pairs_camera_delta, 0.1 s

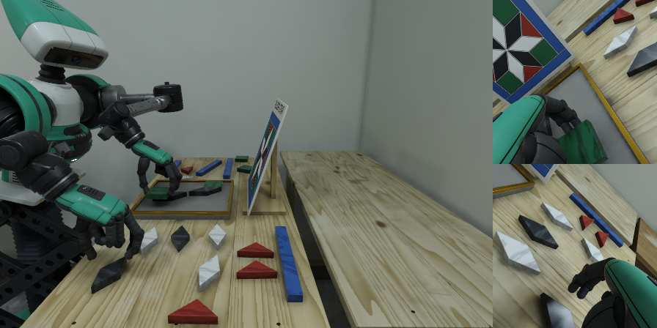R -244 157 564, 0 96 27, 99 -4 16, 48, tips 15 15 124, 24 78 125, 6 79 125, -10 41 66, -21 39 60. L -235 69 841, -1 96 28, -100 -1 0, 49, tips 15 -15 124, 24 -79 125, 6 -79 125, -10 -43 56, -22 -42 51. Base. Camera 1155, 0 -96 -27

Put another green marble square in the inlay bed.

R: position x=+0 y=+3 z=+0 rotation rx=-0.3 ry=+0.5 rz=-0.1 grip=-1 thumb thumb_x=+0 thumb_y=+0 thumb_z=+0 index index_x=+0 index_y=+0 index_z=-1 ring ring_x=+0 ring_y=+0 ring_z=+0 little little_x=+1 little_y=+0 little_z=-1 | L: position x=-1 y=+4 z=+0 rotation rx=-0.1 ry=+0.1 rz=-0.1 grip=-15 thumb thumb_x=+1 thumb_y=-14 thumb_z=-2 index index_x=-1 index_y=+7 index_z=-1 middle middle_x=+0 middle_y=+8 middle_z=-2 ring ring_x=+0 ring_y=+0 ring_z=+0 little little_x=+1 little_y=+0 little_z=+0 | base forward=+0 left=+0 turn_left=+0.0
